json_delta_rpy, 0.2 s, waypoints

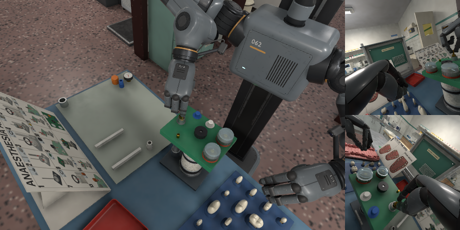R 504 -103 260, 3 5 -100, 92 39 5, 0, tips 17 36 124, 24 53 125, 6 44 69, -13 41 62. L 529 177 235, 23 -53 -82, -84 32 -44, 0, tips 15 -38 123, 24 -49 124, 6 -50 124, -13 -51 121. Base. Camera 849 101 723, -53 -35 -77, -62 78 7

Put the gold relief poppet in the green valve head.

{"right": {"position": {"x": -0.4, "y": 0.2, "z": -5.7}, "thumb": {"thumb_x": 0.6, "thumb_y": 4.9, "thumb_z": -1.0}, "index": {"index_x": 0.0, "index_y": -4.5, "index_z": -1.2}, "middle": {"middle_x": 0.0, "middle_y": 0.0, "middle_z": -0.1}, "ring": {"ring_x": 0.1, "ring_y": 0.0, "ring_z": -0.1}}, "left": {"position": {"x": 0.1, "y": 0.2, "z": -0.1}, "thumb": {"thumb_x": 0.5, "thumb_y": -2.9, "thumb_z": -0.2}, "index": {"index_x": 0.0, "index_y": -2.9, "index_z": 0.0}, "middle": {"middle_x": 0.0, "middle_y": 0.1, "middle_z": -0.7}, "ring": {"ring_x": -0.5, "ring_y": -0.6, "ring_z": 0.0}}}
